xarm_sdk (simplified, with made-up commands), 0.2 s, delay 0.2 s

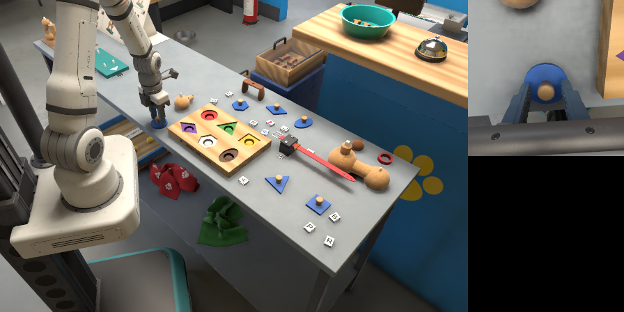R 255 324 27, 0 0 -100, 54 -84 0, 38. Base. Camera 297 -693 814, 16 69 -70, 98 -22 0
arm.set_servo_cartesian([254.7, 324.3, 26.7, 179.9, -0.1, 32.7])
arm.set_gripper_position(294)
base.move(0.0, 0.0, 0.0)

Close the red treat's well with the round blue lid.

arm.set_servo_cartesian([254.8, 324.6, 26.8, 179.9, -0.1, 32.7])
arm.set_gripper_position(108)
base.move(-0.2, 0.0, 0.0)
